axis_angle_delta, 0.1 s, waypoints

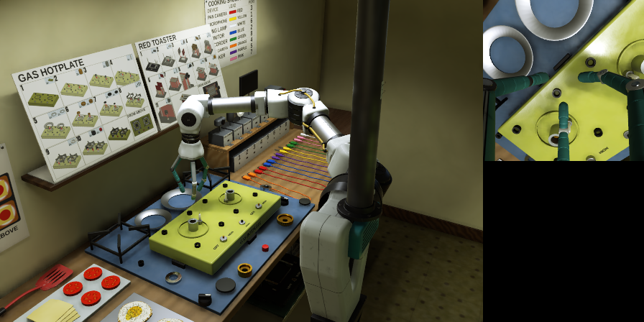R 642 -266 138, 8 -3 -100, -96 -27 -7, 50, tips 0 -31 199, 27 16 199, -27 16 199. Base. Camera -216 776 914, 48 -76 -44, -85 -53 -1

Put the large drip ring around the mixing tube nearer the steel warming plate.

position: 7.4 -6.2 -0.9; rotation: 0.15 -0.24 -0.96 8.9; gripper: 4.9; thumb: 0.0 0.0 0.0; index: 0.0 0.0 0.0; middle: 0.0 0.0 0.0
base: 0.0 0.0 0.0
